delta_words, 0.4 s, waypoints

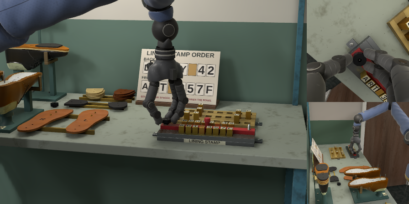R 32 433 1474, 0 100 0, 84 0 54, 22, tips 0 -23 176, 15 21 178, -15 23 178. Base. Camera 1294, 0 25 97, 100 1 0

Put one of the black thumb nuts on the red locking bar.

R right 1 up 2 near 2 ccw 20 open 5t500498500i500502500m500501500 B500500500
